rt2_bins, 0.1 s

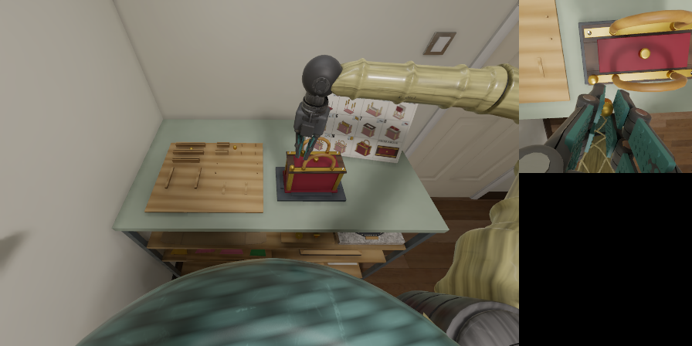R 563 -229 256, 1 1 -100, -51 -86 -1, 13. Base. Head -10 51. Camera 125 -14 720, 62 -11 -78, -17 -99 0

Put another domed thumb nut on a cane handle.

0 126 111 132 128 128 157 254 128 128 128 128 128
